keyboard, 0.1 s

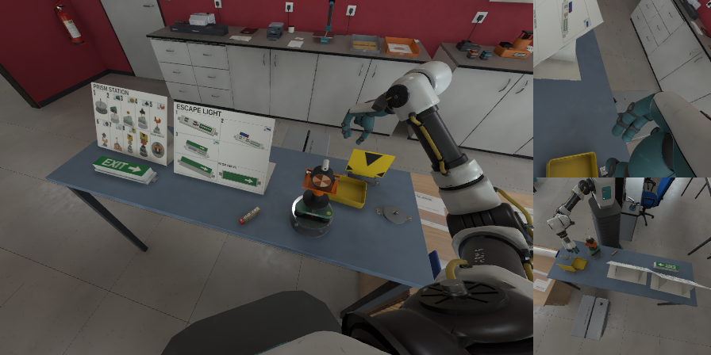R 267 389 511, 1 100 -3, -52 3 85, 26, tips 15 26 124, 24 67 125, 6 68 125, -10 41 65, -21 39 59. Base. Camera 674, 0 75 66, 100 0 0

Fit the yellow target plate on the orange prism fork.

> d13 f7 w8 e4
